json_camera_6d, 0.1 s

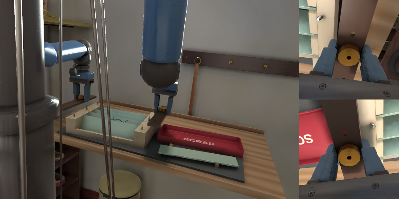R 52 46 912, -9 96 26, -96 -16 23, 42. L -308 -6 1017, -9 96 26, -95 -16 28, 42. Base. Camera 390, 9 -96 -26
{"right": {"position": [0.052, 0.046, 0.912], "rotation": [-0.260, 0.229, -0.938, -0.961, -0.157, 0.228], "gripper": 0.042}, "left": {"position": [-0.308, -0.006, 1.017], "rotation": [-0.311, 0.222, -0.924, -0.947, -0.159, 0.280], "gripper": 0.042}, "base": [0.000, 0.000, 0.000]}

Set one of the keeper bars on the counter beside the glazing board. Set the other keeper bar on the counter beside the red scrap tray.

{"right": {"position": [0.098, 0.059, 0.897], "rotation": [-0.269, 0.223, -0.937, -0.959, -0.151, 0.239], "gripper": 0.032}, "left": {"position": [-0.344, 0.008, 1.040], "rotation": [-0.339, 0.209, -0.917, -0.936, -0.171, 0.307], "gripper": 0.032}, "base": [0.000, 0.000, 0.000]}
